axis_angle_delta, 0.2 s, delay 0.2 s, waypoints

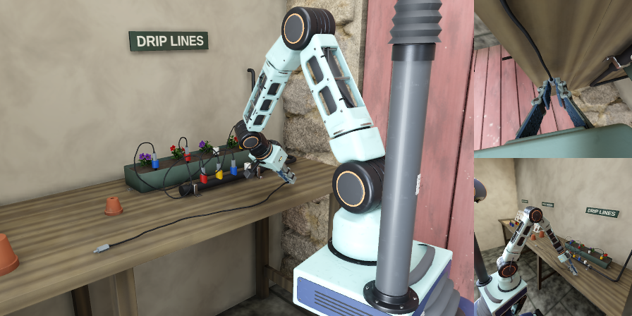R 430 -301 50, 1 -75 -66, 100 -4 6, 13. Base. Camera -280 740 471, 65 -71 -27, -75 -67 -2

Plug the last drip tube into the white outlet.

position: 0.8 0.5 4.7; rotation: 0.14 -0.90 -0.41 21.2; gripper: 0.0
base: 0.0 0.0 0.0
